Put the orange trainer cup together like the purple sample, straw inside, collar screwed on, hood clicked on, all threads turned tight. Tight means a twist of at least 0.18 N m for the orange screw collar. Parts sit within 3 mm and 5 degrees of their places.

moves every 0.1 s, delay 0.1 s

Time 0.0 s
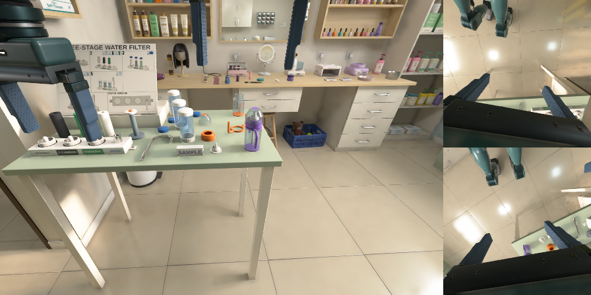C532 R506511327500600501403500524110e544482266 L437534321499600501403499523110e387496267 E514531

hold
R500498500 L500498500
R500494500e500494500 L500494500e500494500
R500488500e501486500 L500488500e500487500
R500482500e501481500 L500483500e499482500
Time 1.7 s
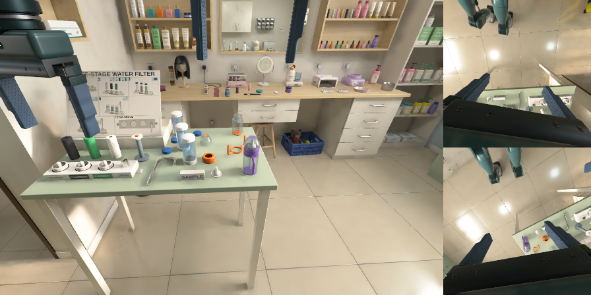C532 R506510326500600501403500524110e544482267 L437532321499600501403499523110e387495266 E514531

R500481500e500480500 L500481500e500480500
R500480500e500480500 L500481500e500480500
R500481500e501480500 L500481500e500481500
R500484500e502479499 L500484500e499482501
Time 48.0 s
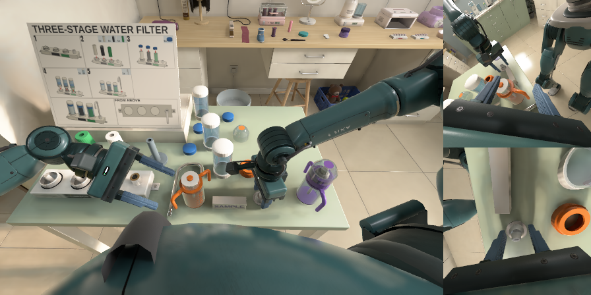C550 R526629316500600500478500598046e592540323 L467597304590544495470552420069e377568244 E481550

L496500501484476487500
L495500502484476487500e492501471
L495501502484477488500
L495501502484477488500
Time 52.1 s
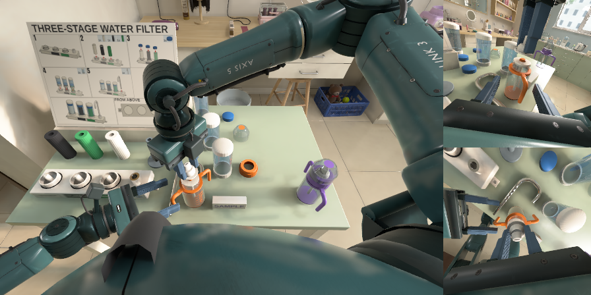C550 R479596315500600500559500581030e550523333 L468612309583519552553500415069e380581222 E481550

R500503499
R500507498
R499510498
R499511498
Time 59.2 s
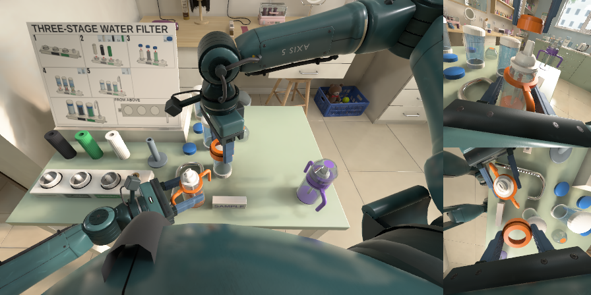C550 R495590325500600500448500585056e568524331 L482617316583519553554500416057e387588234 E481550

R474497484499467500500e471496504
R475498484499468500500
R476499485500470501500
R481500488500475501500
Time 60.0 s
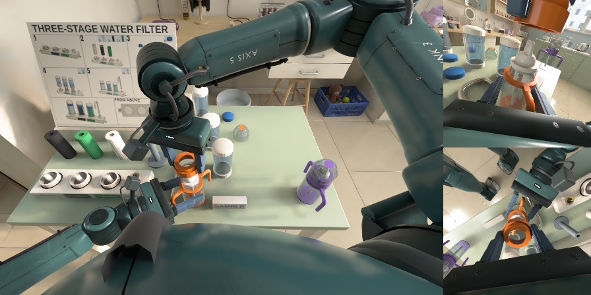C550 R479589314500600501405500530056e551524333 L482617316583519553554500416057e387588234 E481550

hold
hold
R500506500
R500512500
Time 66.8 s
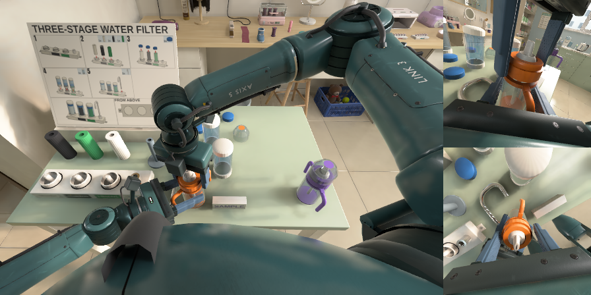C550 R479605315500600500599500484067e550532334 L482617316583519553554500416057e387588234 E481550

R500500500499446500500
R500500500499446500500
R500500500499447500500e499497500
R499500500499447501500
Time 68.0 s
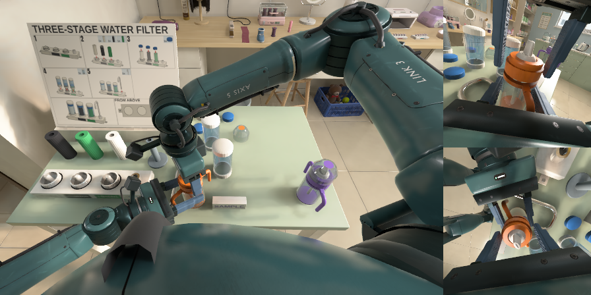C550 R479605315501600500434500575067e549533334 L482617316583519553554500416057e387588234 E481550

R500500500499446501500
R500500500499446500500
R500500500499447500500
R500500500499447500500e500498500
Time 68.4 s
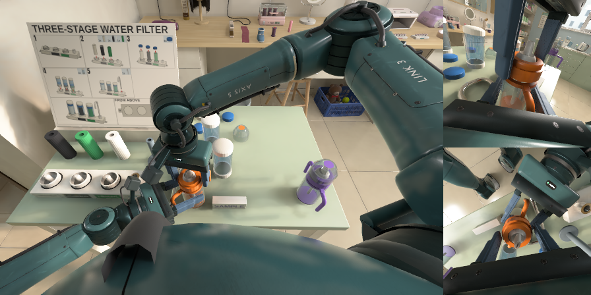C550 R479605315500600501400500503067e550532334 L482617316583519553554500416057e387588234 E481550

R500500500499447500500
R500500500499447500500
R500500500498447500500
R500500500498446500500
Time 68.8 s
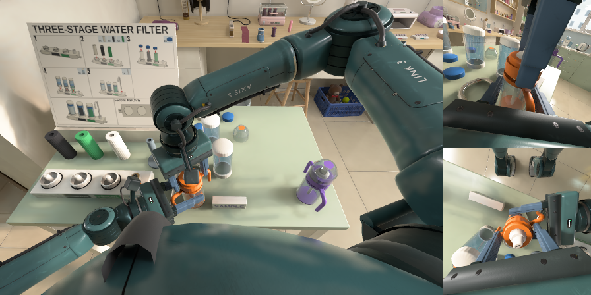C550 R479605315500600500437500422067e550532334 L482617316583519553554500416057e387588234 E481550

R500500500499446501500e501498500
R500500500499449501500
R500500500499456500500
R500500500500466500500
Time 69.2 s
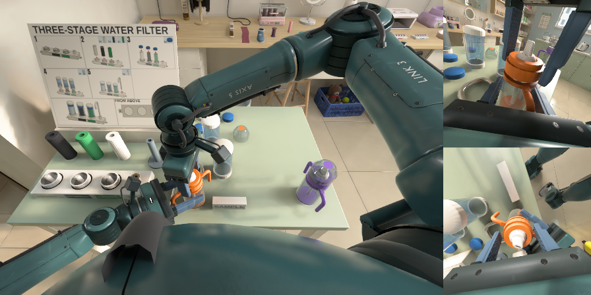C550 R479606315500600500497500400067e550533334 L482618316583519553554500416057e387589234 E481550

R500500500500482500500
R500500500500494500500
hold
hold
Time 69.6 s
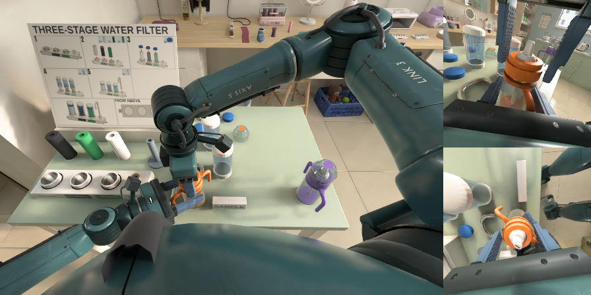C550 R479606315500600500515500401067e550533334 L482618316583519553554500416057e387589234 E481550

R500500500500501500460
R500500500500501500460
R500500500500500500460
R500500501500500500490
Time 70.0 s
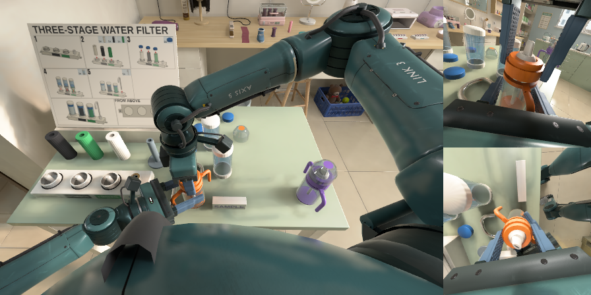C550 R479606314500600500514500401056e550533334 L482618316583519553554500416057e387588234 E481550

R500500501500503500490
R500500501500516500490
R500500501501531500500
R500501501501543500500e500498500
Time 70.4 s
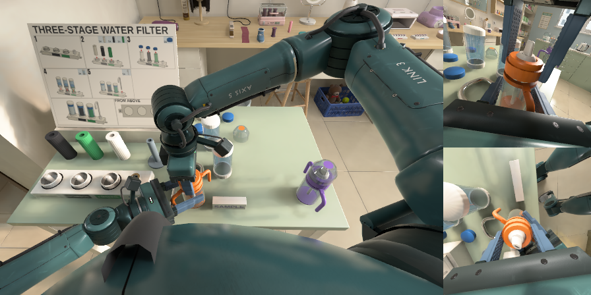C550 R479606314499600500490500401056e550533334 L482618316583519553554500416057e387588234 E481550

R500501501501550499500
R500501501502553499500
R500501501502554499500
R501501501502554499500
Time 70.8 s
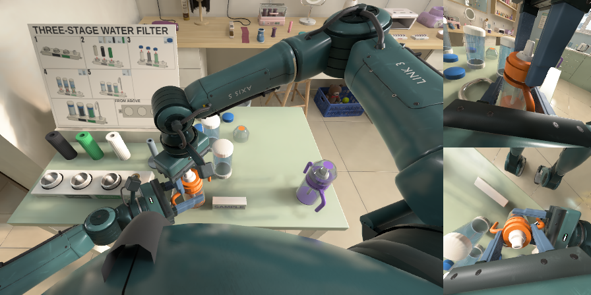C550 R479606314499600499416499445056e550533334 L482618316583518553554500416057e388589234 E481550

R501501501502554499500e500498500
R501501502502554499500
R501501501502554498500
R501501501502554498500 L500500499500501501500
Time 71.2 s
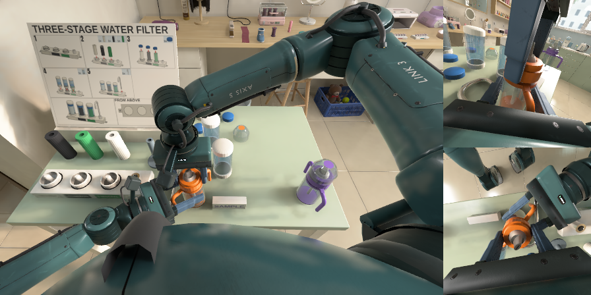C550 R478605314499600500401499514056e550533334 L482617317583518553554499416057e387589234 E481550

R501501501501554498500
R501501501501554498500e498498500
R501501501501554498500
R501501501501554499500
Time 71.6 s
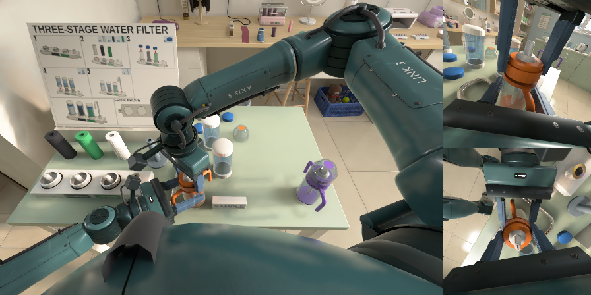C550 R478605314499600500442499582056e550533334 L482617316583519552553499415057e387588235 E481550

R501501501501554499500
R501501501501554499500
R501501500501554499500e500497500
R501501500501554499500
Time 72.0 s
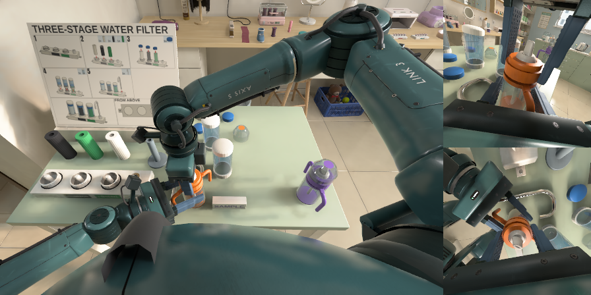C550 R479605314499600500520500598056e550532334 L482617316583519552553500415057e387588235 E481550

R501501500501554499500
R501501500500554499500
R501501500500554499500
R501501500501553498500
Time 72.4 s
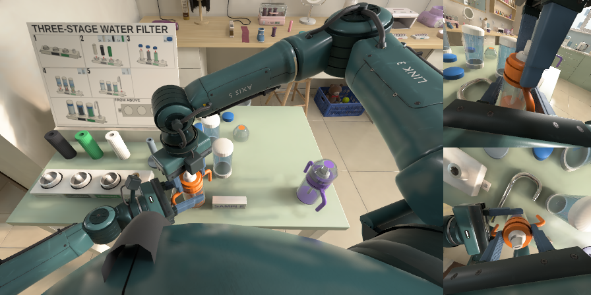C550 R479605315499600500586501551056e550533334 L482617316583519552553500415057e387588235 E481550

R500501500501553498500
R501501500501554499500 L499500500
R501501500501554499500e500497500
R500501500501553498500
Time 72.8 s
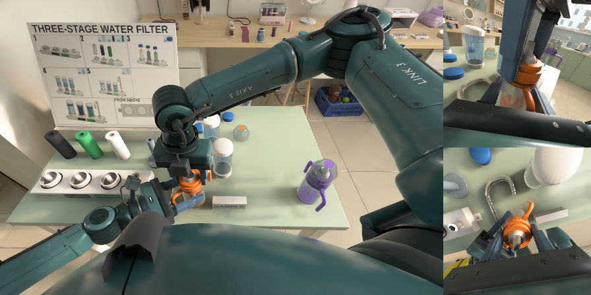C550 R479606314499600500596501472056e550533334 L482617316583519552553500415057e387588235 E481550

R500501500501551498500
R500501500501545499500
R500501500500535499500
R500501500500519499500
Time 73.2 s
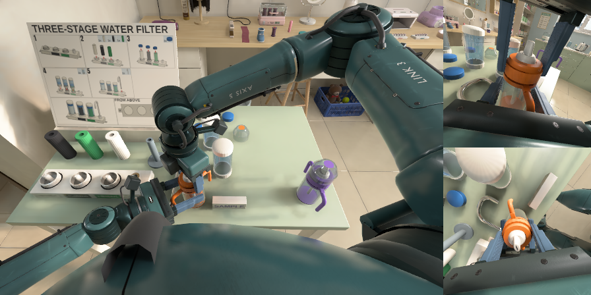C550 R479606314499600500558500418056e550533334 L482617316583519552553499415057e387588234 E481550

hold
hold
R500501500500499499511
hold
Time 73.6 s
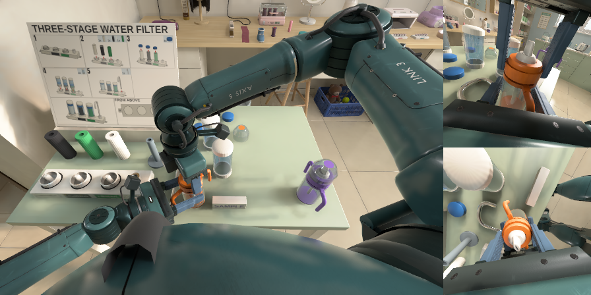C550 R479606314499600500554500416058e550533334 L482617316583519552553500415057e387588234 E481550

R500500500
hold
hold
R500500500499491500500
R500500500499476501500
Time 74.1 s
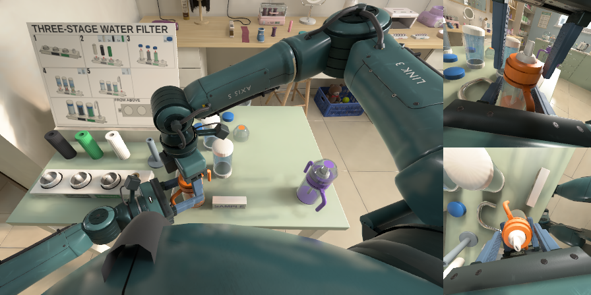C550 R479606314500600500556500417067e550533334 L482617316583519552553500415057e387588235 E481550

R500500500499462501500
R500500500499451500500e499497500
R500500500499446500500
R500500500499445501500
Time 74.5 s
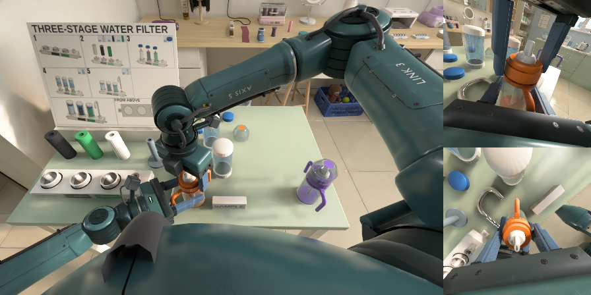C550 R479606314500600499594500465067e550533334 L482617316583519552553500415057e387588234 E481550

R500500500499445501500
R500499500499444500500
R500500500499444500500e499498500
R500500500499445501500
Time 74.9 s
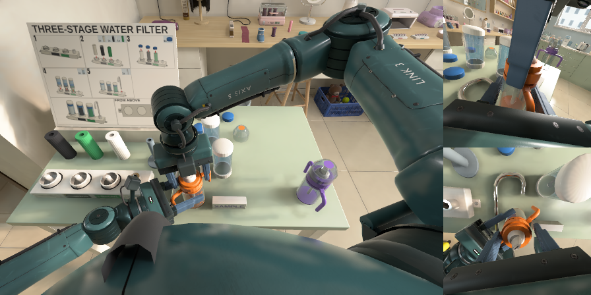C550 R479606314501600500588500548067e549533334 L482617316583519552553500415057e387588234 E481550

R500500500499445501500
R500500500499445500500e499499500
R500500500499444500500
R500500501499444500500
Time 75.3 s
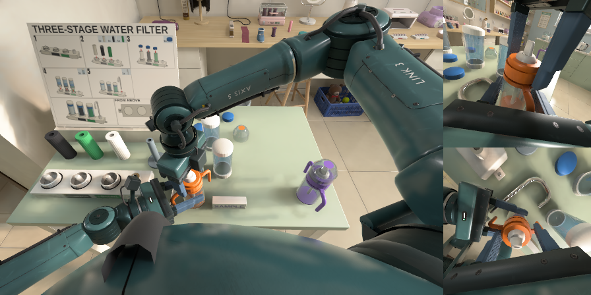C550 R479606314501600500523500597067e549533334 L482618316583519552553500415057e387588234 E481550

R500500500499445500500e500498500
R500500500499445501500
R500500500498445501500
R500500500498445500500
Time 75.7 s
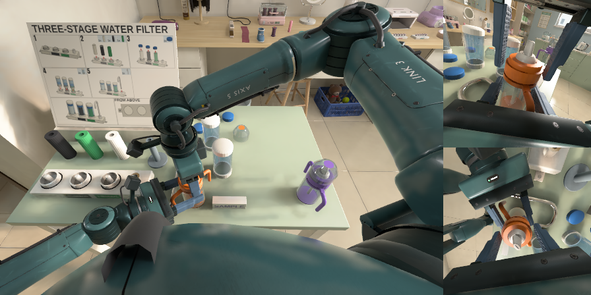C550 R479606315500600501442500581067e550533334 L482617316583519552553500415057e387588235 E481550

R500500500499445500500e500496500
R500500500499444500500
R500500500499449500500
R500500500499458501500
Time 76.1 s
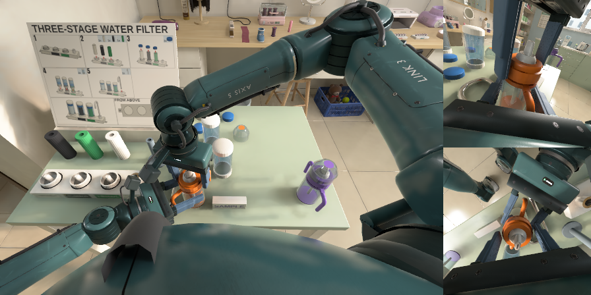C550 R479606315500600500401500511067e549532334 L482617316583519552553500415057e387588235 E481550

R500500500499473501500
R500500500500489500500
hold
hold
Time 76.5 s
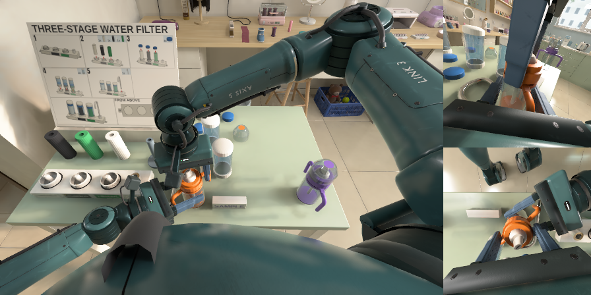C550 R479606315500600500402500478067e550533334 L482617316583519552553500415057e387588235 E481550

R500500500500500500460
R500500500500500500460
R500500500500500500460
R500500500500500500460
